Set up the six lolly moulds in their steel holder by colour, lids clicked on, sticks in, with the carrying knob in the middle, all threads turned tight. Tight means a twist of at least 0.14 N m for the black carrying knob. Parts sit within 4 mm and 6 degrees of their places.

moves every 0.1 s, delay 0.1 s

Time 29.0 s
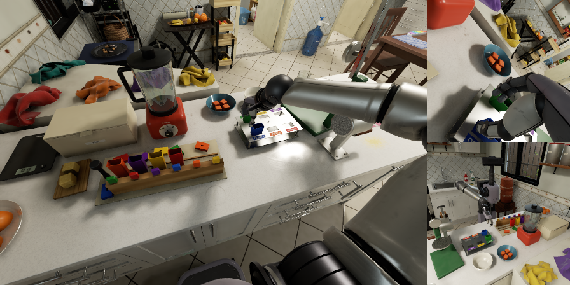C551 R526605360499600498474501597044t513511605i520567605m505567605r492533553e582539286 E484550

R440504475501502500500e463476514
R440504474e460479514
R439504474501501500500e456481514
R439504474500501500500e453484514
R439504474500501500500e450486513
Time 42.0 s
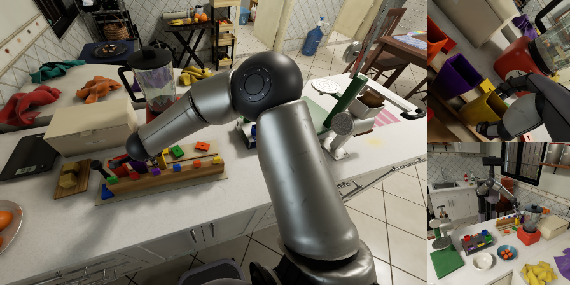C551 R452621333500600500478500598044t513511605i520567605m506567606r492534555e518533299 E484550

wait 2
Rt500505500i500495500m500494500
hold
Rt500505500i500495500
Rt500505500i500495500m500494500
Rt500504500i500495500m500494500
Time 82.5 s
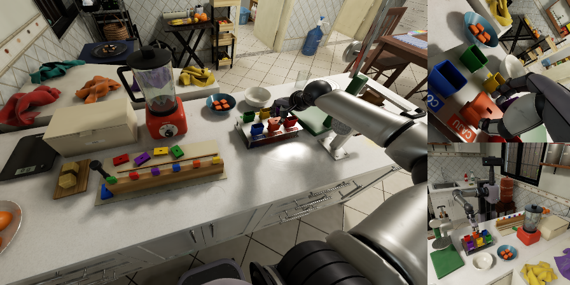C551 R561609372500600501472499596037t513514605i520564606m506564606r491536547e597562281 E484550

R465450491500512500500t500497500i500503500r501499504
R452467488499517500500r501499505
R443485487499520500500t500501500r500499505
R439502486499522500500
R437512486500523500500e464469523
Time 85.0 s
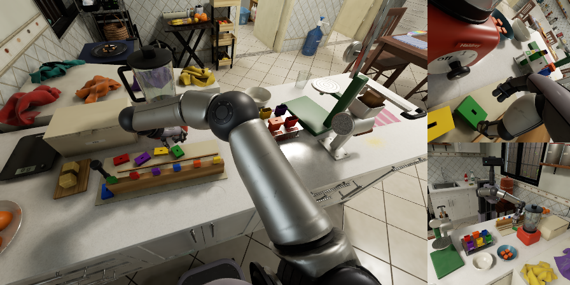C551 R465623350500600499580500559042t513512605i520567605m506567606r491534555e510552306 E484550

R500533500
R500537500501500500500
R499527500501500500500
R500514500
hold
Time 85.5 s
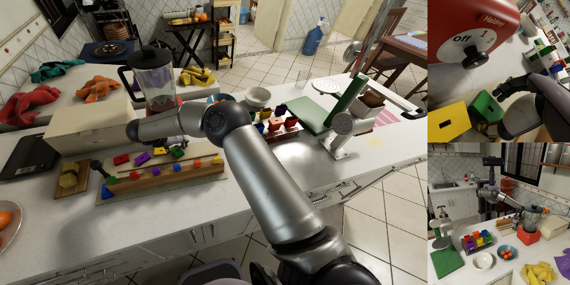C551 R465635350500600500580500559042t513512605i520567605m506567606r491534555e508558306 E484550

hold
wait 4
R501499499
hold
hold
hold
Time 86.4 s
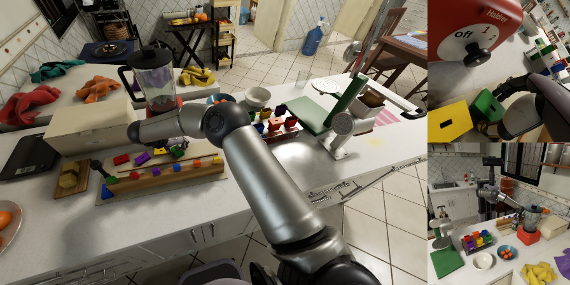C551 R465636350500600500580500559042t513512605i520567605m506567606r491534555e508558307 E484550

Rt500504500i500496500m499495500
Rt500505500i500495500
Rt500505500i500495500m500494500
Rt500505500i500494500m500494500
Rt500505500i500494500m500494500
Rt500500499i500494500m500499500
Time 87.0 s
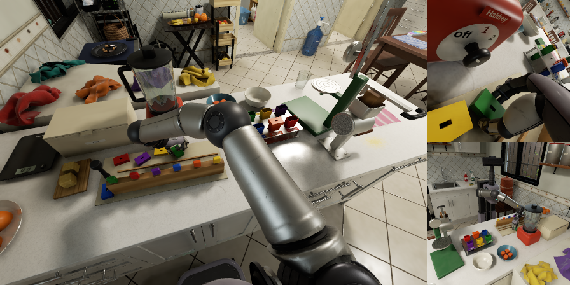C551 R465636350500600500580500559032t513516605i520561606m505561606r491534555e508558307 E484550

Rt500506499i500497499m500497499
Rt501518496i499493498m500493497r500500498
Rt503529491i499489496m499488495
Rt503530490i499487496m499487495r500500497
R501496499500499500500i498486496m499486495
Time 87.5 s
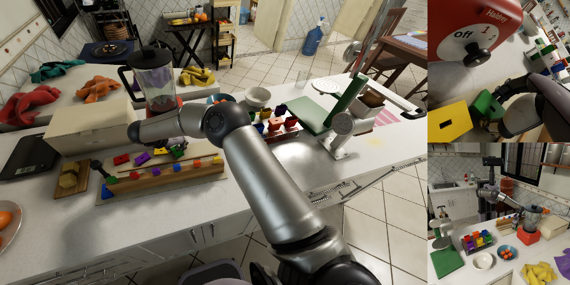C551 R465636350500600500580500559028t513518604i520559605m505559605r491534554e508558307 E484550

R510480503501495500500r500500498e516486504
R521463508502490500500r500500498
R534459514502485500500i499485496m500485494r500500498
R542466518502481499500
R546476520502478499500r500501498e553474501
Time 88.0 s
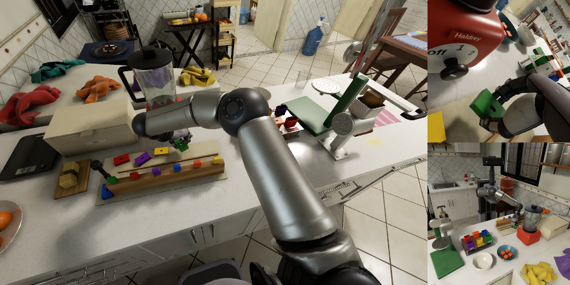C551 R471626353499600502574499568027t513519604i519559605m505559605r491534551e517550308 E484550

R547482521502477498500e555480499
R547486521502478498500e555485497
R547488520503478498500r500501498e554489494
R546489520503478498500
R547489520503478498500
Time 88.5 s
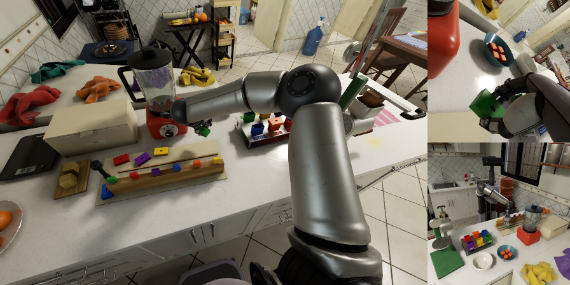C551 R492618363501600505546495588027t513519604i520559605m505559605r491535549e541541307 E484550

R547489520502478498500
R547489520502478498500
R546489521502478498500e549508485
R546488521503478497500e546511484
R546488521503478497500
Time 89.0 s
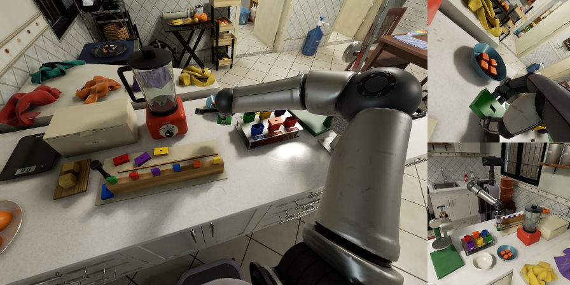C551 R514613373501600509513491599027t513519604i520559605m505559605r491535547e563540301 E484550

R546488521503478497500
R547489521503477497500
R544489520503479496500
R531492513502485497500
R514495506
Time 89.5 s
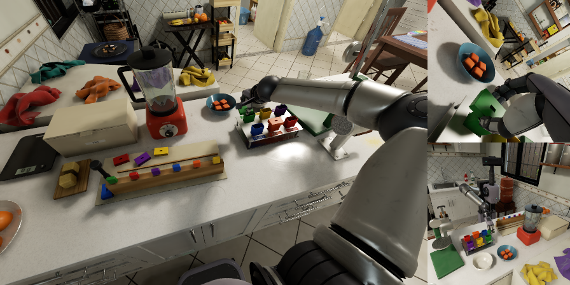C551 R535609383501599513478487597027t513519604i520559605m505559605r491535547e579546294 E484550

hold
hold
hold
hold
hold
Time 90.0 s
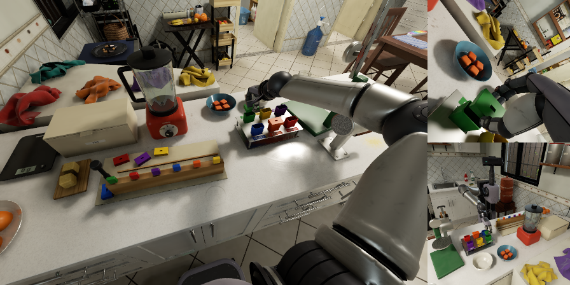C551 R539608385502599514472487595027t513519604i520559605m505559605r491535547e581548294 E484550

hold
R498500499
hold
hold
hold
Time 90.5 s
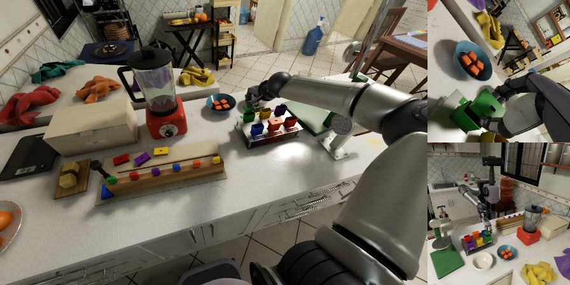C551 R539608385502599514472487595027t513519604i520559605m505559605r491535547e581548294 E484550

R499510498
R499519498500499501500
R499520498
R500513499e502508502
R500505501
R501501502
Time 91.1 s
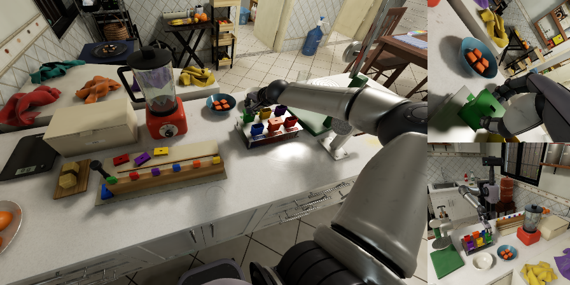C551 R538614384501599514471487595027t513519604i520559605m505559605r491535547e581550295 E484550

R500500503497500500500
R500500503493500501500
R499501502489500502500
R499502500489500502500
R499502499
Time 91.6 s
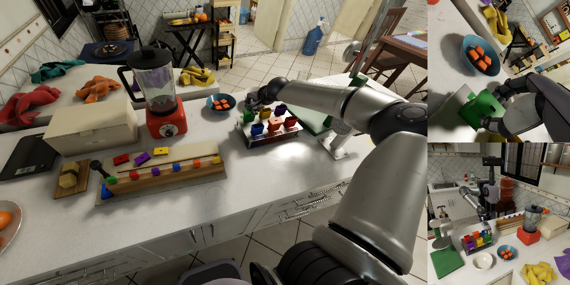C551 R539615386499600507471493596027t513519604i520559605m505559605r491535547e579551297 E484550

R499500499497500500500
hold
hold
hold
R499501499
R499503498
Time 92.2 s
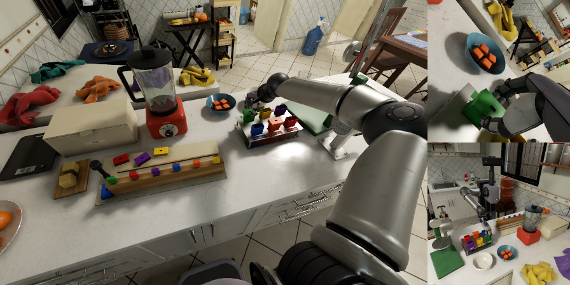C551 R539616385499600500471500596027t513519604i520559605m505559605r491535547e578552298 E484550

R499504498
R499505498
hold
R499505499499500500500
hold
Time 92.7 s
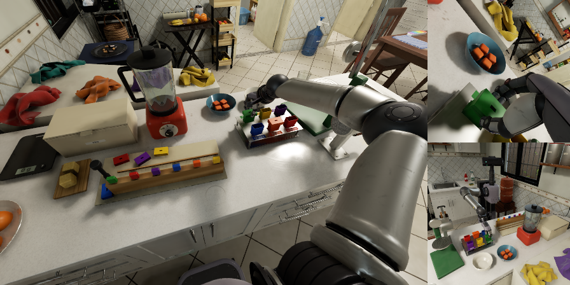C551 R539616386499600501471499596027t513519604i520558605m505559605r491535547e578552299 E484550

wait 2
R500502499t502515496i499492498m500493498
R500500499t501500500i500499500m500499500
R499498499t500499500i500502500m500501500
R499493498t500498500i500503500m500503500
R498474496t500497500i500504500m500504500
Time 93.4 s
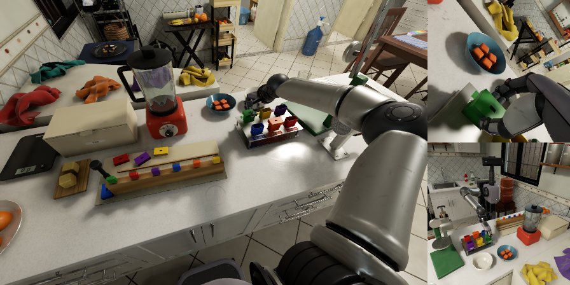C551 R539616385498600500471500596030t513516605i520559605m505559605r491535547e578552298 E484550

R496454492t500493500i500507500m500508500r500499502
R492445480500500499500t500495500i500505500m500506500r500499504e510482483
R487450467500501499500t500498500m500503500r500499506
R481467454500502498500
R476485447500502498500r500500504
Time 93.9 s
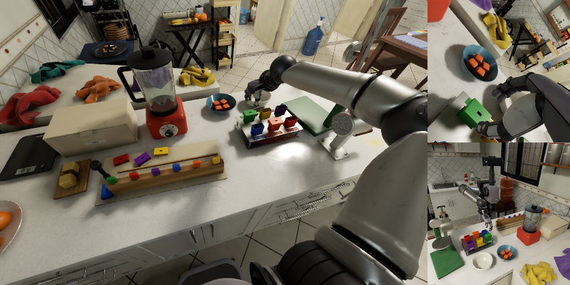C551 R536599379499600500472500596043t513511605i520566605m506567605r491534551e581546293 E484550

R467497446500502497500r500500503
R459503449500502497500e498486490
R451505455500502497500e485481500
R447507462500503497500e473477507
R443507468500503497500e461473512
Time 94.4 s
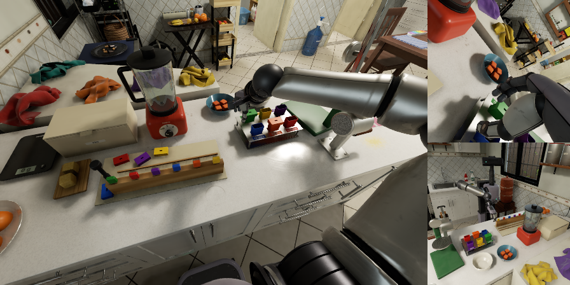C551 R519597355504600501475500597042t513512605i520566605m506566605r491534555e579536287 E484550

R440507472500503497500e452474515
R438507474500503497500e446477516
R438507475500503497500e442481515
R437506478500503497500e439486513
R436506482500502497500e436492512
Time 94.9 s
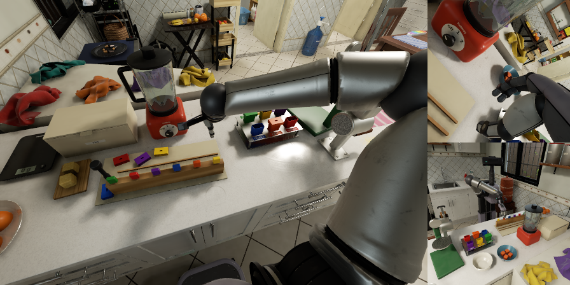C551 R495600344509600501480501598042t513512605i520566605m506566605r491534555e561527292 E484550

R435506489501502497500e434498511
R435507496501503498500e434505510
R436507507501503498500e436514510
R439509516500502498500
R445519521500501498500
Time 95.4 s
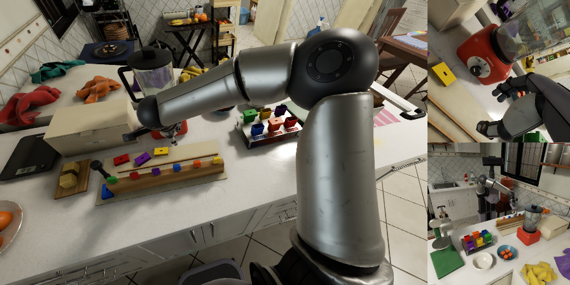C551 R467603341514599501484501599042t513512605i520566605m506566605r491534555e531527297 E484550

R454532521501501499500
R468547516
R481552510e472535509
R492539505501500500500e485525507
R498519502
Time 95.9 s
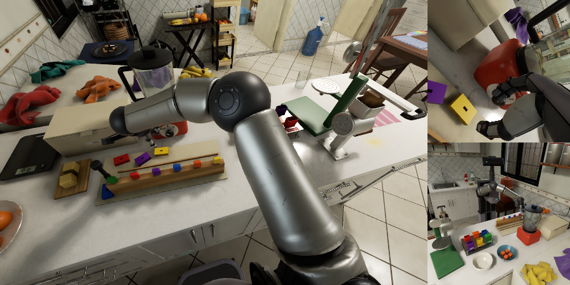C551 R448618348516599501486501599042t513512605i520566605m506566605r491534555e510542301 E484550

hold
hold
hold
hold
hold
R501499499
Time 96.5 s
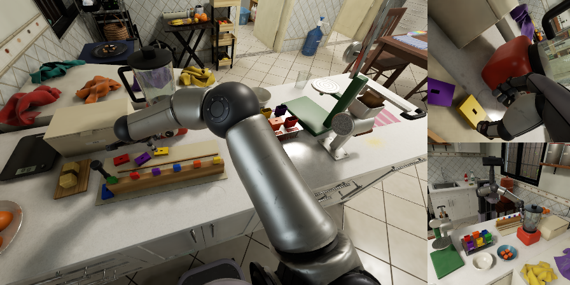C551 R448623349516599502486501599042t513512605i520566605m506566605r491534555e508546302 E484550

R501499499
hold
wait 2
R500517500
R499534500
R499537500
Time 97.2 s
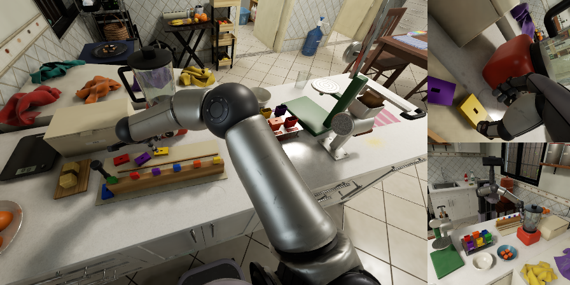C551 R448627349516599501486501599042t513512605i520566605m506566605r491534555e508546302 E484550

R499527500
R500514499
hold
R500500499
hold
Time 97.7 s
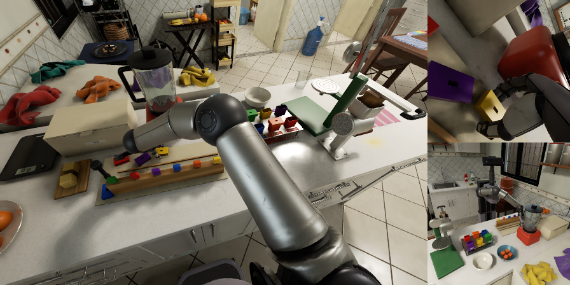C551 R448636350516599502486501599042t513512605i520566605m506566605r491534555e505552303 E484550

hold
Rt500505500i500495500m500495500
hold
Rt500505500i500495500m500495500
Rt500505500i500494500m500495500
Rt500504500i500494500m500495500
Rt500499500i500494500m500495500
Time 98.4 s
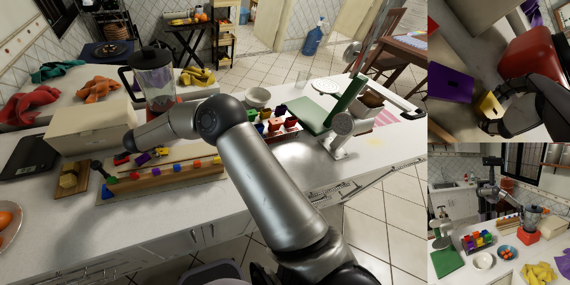C551 R448636350516599502486501599032t513516605i520561606m506561605r491534555e505552303 E484550

Rt500507499i499497499m500497499
Rt501519495i499494498m499494497r500500498
Rt503530490i498490496m499490495
Rt503530490i499487496m499488495r500500497
R504488497i498485496m500486495e508492501
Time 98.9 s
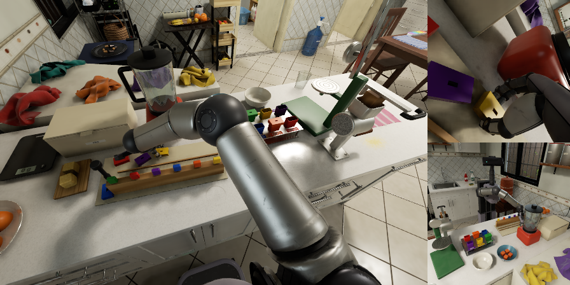C551 R448636350516599502486501599028t513518604i520559605m505559605r491534554e505552303 E484550

R511468494r500500498e518476499
R523456488501500500500r500500498e529461495
R538459480502499500500r500500498e538455492
R550470476
R558480477501498500500r500500498
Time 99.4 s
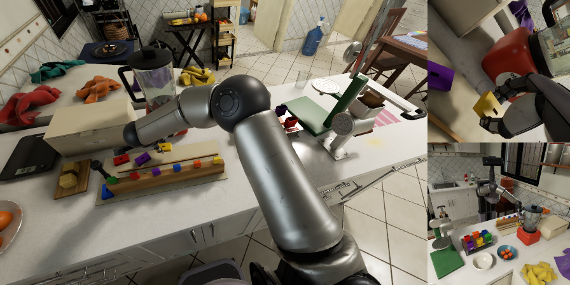C551 R455624346516599503486499599027t513519604i519559605m506559605r491534551e514541302 E484550

R562486483501498499500
R564488491502498499500e553477490
R564488500502498499500r500501498e556484490
R563488508502498499500e558489489
R562488514502497499500e557494487
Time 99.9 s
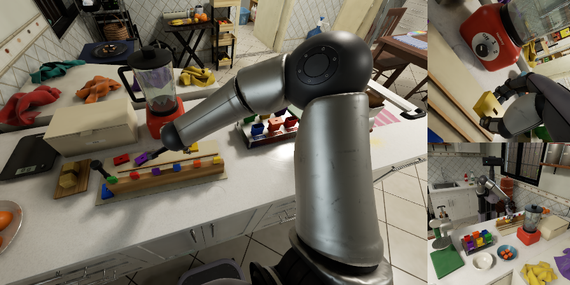C551 R482617341516599507483496598027t513519604i519559605m506559605r491534549e537527297 E484550

R561488518502498499500
R561488520502498499500r500501499
R560487521502498499500
R560487522502497499500
R559487523503498499500
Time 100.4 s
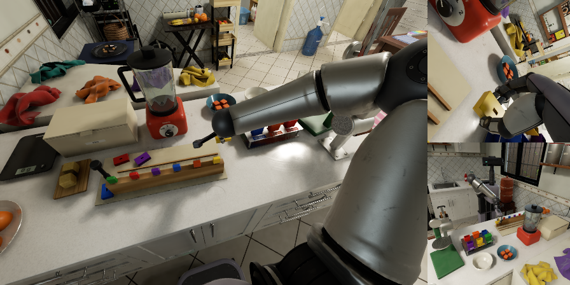C551 R510611349516598510479493597027t513519604i519559605m506559605r491536547e562526290 E484550

R558487526503498499500e539511480
R555487529502498499500e531511484
R552488535502498499500e522511491
R548488541502498498500e512510499
R542489547503498498500
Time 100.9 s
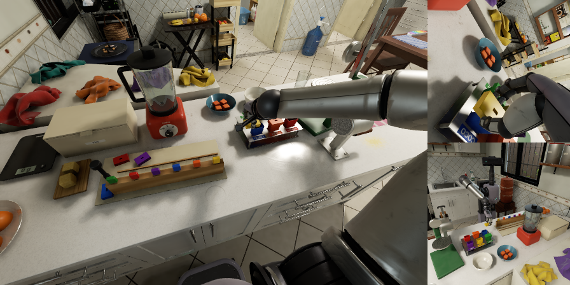C551 R536606362516598514475490596027t513519604i519559605m506559605r491536547e578530282 E484550

R537491552
R531499553502498499500
R527513550502498499500
R520519537
R511514520
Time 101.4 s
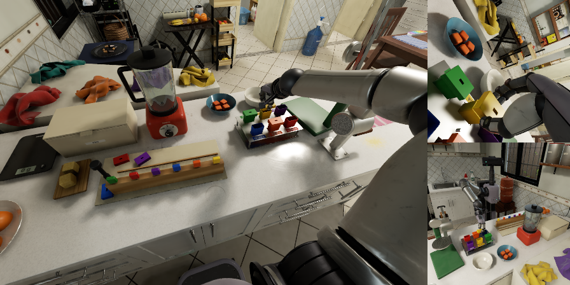C551 R553605384517597517472488595027t513519604i519559605m506559605r491536547e578538289 E484550

hold
hold
hold
hold
R499499500
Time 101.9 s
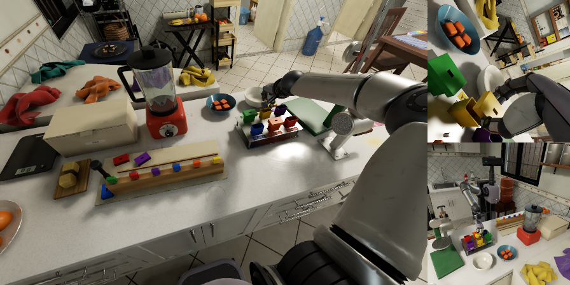C551 R556608389517597518472487595027t513519604i519559605m506559605r491536547e577541293 E484550

R498501500
R497509499501499500500
R495518499
R496519500
R498513500
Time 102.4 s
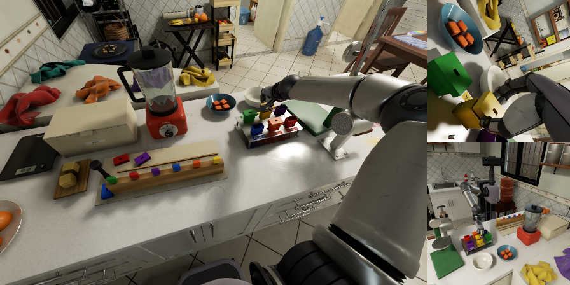C551 R555612390517597519471487595027t513519604i519559605m506559605r491536547e576542294 E484550

R500505501
R501501502
R501500503497500501500
R500500503493500501500
R499501501489500501500
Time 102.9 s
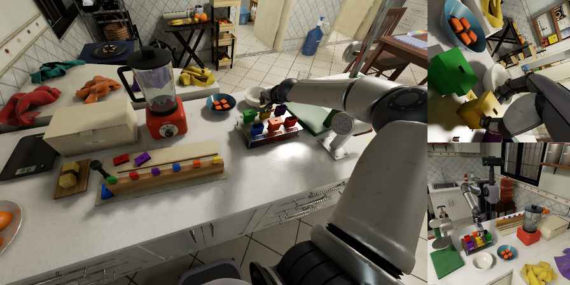C551 R556615391517597517471488595027t513519604i519559605m506559605r491536547e575543296 E484550

R499502500489500501500
R499501499492500501500
R499500499
hold
hold
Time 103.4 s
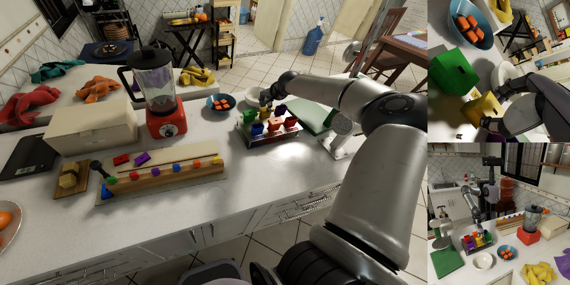C551 R555616391515599505471500596027t513519604i519559605m506559605r491536547e575548298 E484550

hold
hold
R498499499
hold
R498499498
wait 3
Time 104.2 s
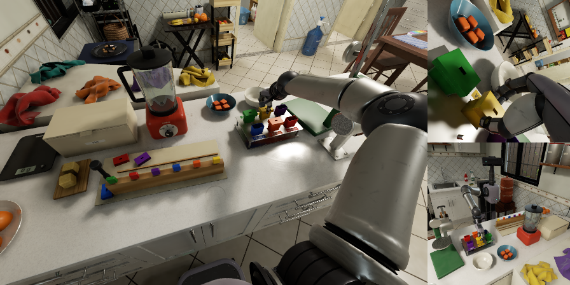C551 R555616391515599505471500596027t513519604i519559605m506559605r491536547e575548298 E484550

R500500499
R500502499
R500504498
R500505498500500501500
R500505499
hold
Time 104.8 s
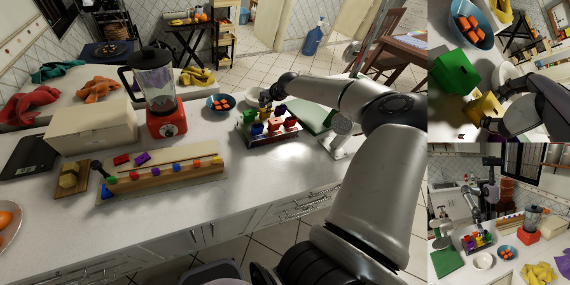C551 R555616391515599505471499596027t512519604i519559605m506559605r491536547e575548299 E484550

R500504500500500500500
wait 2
R500502499t503522494i500489497m499490497
R500500499t501508499i500496499m499496499
R499498499t500499500i500501500m500501500
R499493499t500498500i499502500m501502500
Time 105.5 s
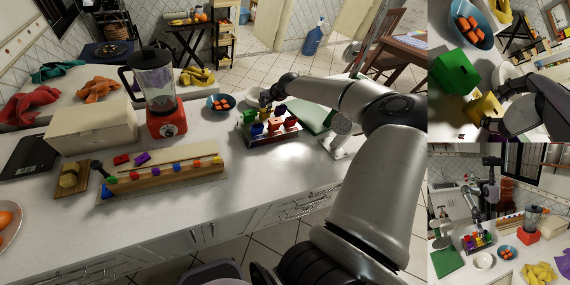C551 R555616391514599505471499596028t512518604i520559605m505559605r491536547e575548299 E484550

R496474498t500497500i499503500m501503500
R492453497500499500500t500497500i499504500m500504500e503487491
R481443492500498500500t500495500i500506500m500506500r500499504e500481489
R470446487499497500500e497480490
R457460482499495501500t501498500i501503500m500503500r500499504
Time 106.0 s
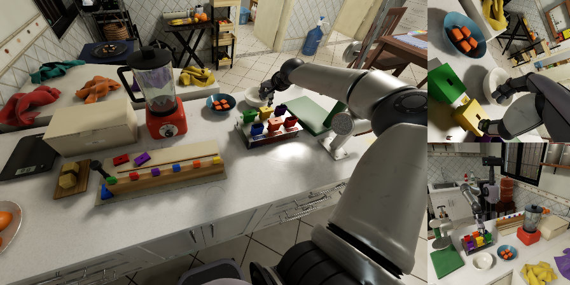C551 R553604390514599505470499595037t512514605i519564605m506564605r491536547e576544296 E484550

R447474478498494501500m499501500r500499505
R441490476498494502500
R439500475498494502500r500499504
R440508475498493502500
R440512475499493502500e479491504
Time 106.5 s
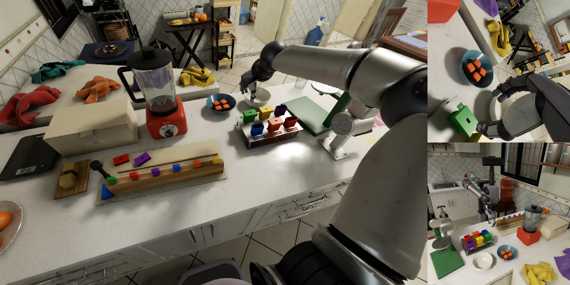C551 R530593381512599504462501593042t513512605i520566605m505567605r491534554e570535293 E484550

R440514475499493502500e477493506
R440514475499494502500
R440513475498494502500
R440514475498493502500
R440514475498493502500e467496508
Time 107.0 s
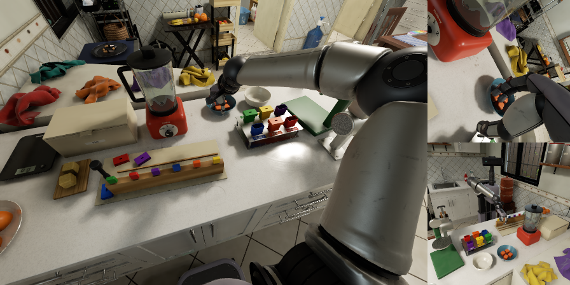C551 R503599370509600503453501588042t513512605i520567605m505567605r491534555e558530296 E484550

R441514476499493503500e466498507
R441514475499494502500e463499506
R440513475499493502500
R440513475499493502500
R440513475499493503500
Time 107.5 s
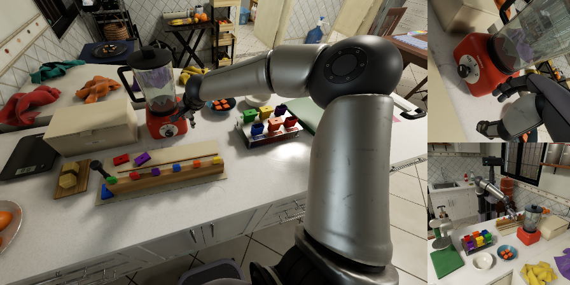C551 R476606359506600502444502583042t513512605i520567605m505567605r491534555e542529299 E484550

R441514475499494502500
R441514475499494502500e459511503
R441516476499494502500
R443520477499494502500
R448528479499494502500
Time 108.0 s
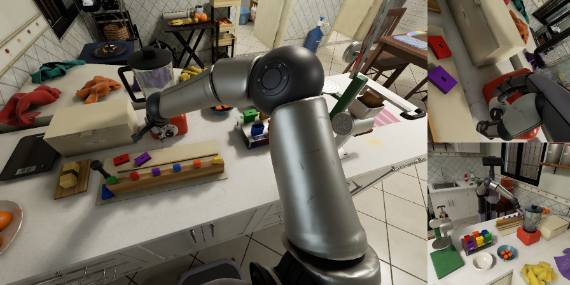C551 R450613348503600500436502577042t513512605i520567605m505567605r491534555e523533300 E484550

R456533481500495502500
R472526487500496502500
R487513493
hold
hold
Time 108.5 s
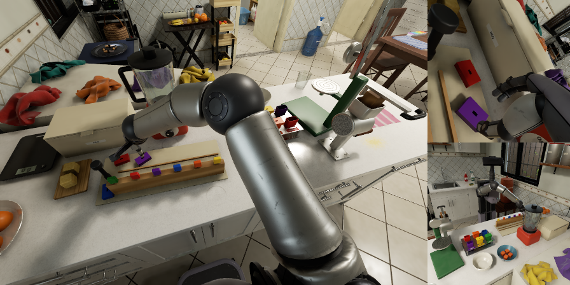C551 R433624341501600499431501572042t513512605i520567605m505567605r491534555e508541299 E484550

hold
hold
hold
R501499500
hold
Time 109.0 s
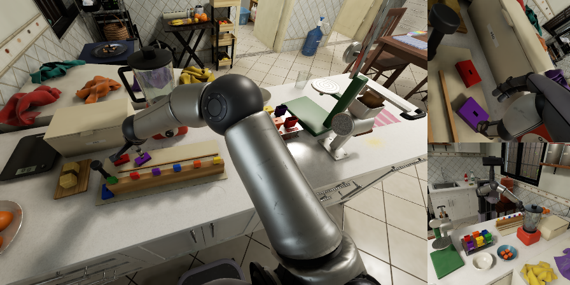C551 R433624341500600499430501572042t513512605i520567605m505567605r491534555e508541299 E484550

R501499500
hold
hold
R500517499501501500500e493508500
R499533499e484514498
R499536498
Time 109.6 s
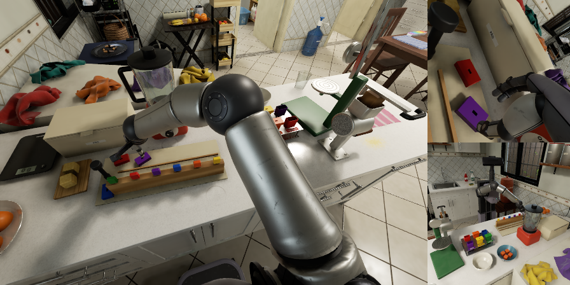C551 R433625342500600500431500572042t513512605i520567605m505567605r491534555e508542300 E484550

R499526499
R500513499
hold
hold
hold
